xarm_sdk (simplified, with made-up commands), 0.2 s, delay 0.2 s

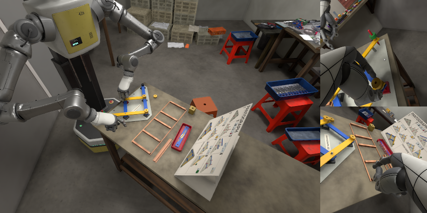R 572 -252 108, 0 0 -100, 71 70 0, 0, tips 27 86 101, 31 118 131, 6 44 70, -11 41 63. L 426 -15 62, 0 0 -100, -30 95 0, 19, tips 15 -26 134, 17 -74 135, 7 -48 69, -11 -45 63. Base. Camera 1032 -496 822, -37 55 -75, 81 58 3
right.set_servo_cartesian([572.0, -251.5, 107.9, 180.0, -0.1, 134.8])
right.set_gripper_position(0)
right.move_thumb(27.3, 85.7, 101.5)
right.move_index(31.2, 118.4, 131.1)
right.move_middle(5.6, 43.5, 70.0)
right.move_ring(-10.8, 40.6, 63.4)
left.set_servo_cartesian([426.0, -14.6, 61.9, 179.9, -0.1, -162.4])
left.set_gripper_position(157)
left.move_thumb(14.5, -25.9, 133.9)
left.move_index(16.5, -73.9, 135.4)
left.move_middle(7.1, -48.4, 68.9)
left.move_ring(-10.7, -44.8, 63.4)
base.move(0.0, 0.0, 0.0)

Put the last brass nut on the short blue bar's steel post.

right.set_servo_cartesian([572.0, -251.6, 107.8, 180.0, -0.1, 134.8])
right.set_gripper_position(4)
right.move_thumb(27.5, 85.4, 101.8)
right.move_index(31.4, 118.3, 131.6)
right.move_middle(6.3, 43.8, 68.8)
right.move_ring(-10.7, 40.5, 64.2)
left.set_servo_cartesian([426.1, -14.7, 62.0, 179.8, -0.1, -162.1])
left.set_gripper_position(153)
left.move_thumb(14.6, -26.0, 133.8)
left.move_index(16.5, -75.8, 135.3)
left.move_middle(7.1, -47.3, 78.0)
left.move_ring(-10.7, -43.2, 71.0)
base.move(0.0, -0.1, 0.0)
